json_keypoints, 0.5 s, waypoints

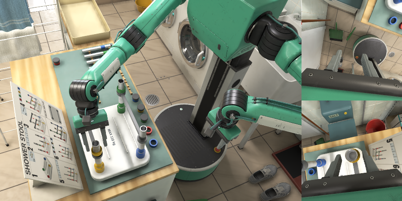R 766 148 1065, 11 50 -86, 97 -23 -1, 52. L 404 368 1102, 0 -1 -100, -5 -100 1, 50. Base. Camera 921 592 1906, -40 -48 -78, -82 56 8
{"right": {"points": [752.8, 88.3, 1168.1, 730.9, 156.2, 1065.1, 801.3, 139.8, 1064.7]}, "left": {"points": [404.4, 368.6, 1221.7, 402.2, 333.2, 1101.9, 405.5, 402.8, 1101.5]}, "base": [0.0, 0.0, 0.000]}

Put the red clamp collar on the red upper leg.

{"right": {"points": [732.4, 85.4, 1275.1, 709.6, 152.4, 1171.7, 780.0, 136.3, 1171.0]}, "left": {"points": [404.4, 368.4, 1221.8, 402.3, 332.9, 1102.0, 405.5, 402.6, 1101.6]}}
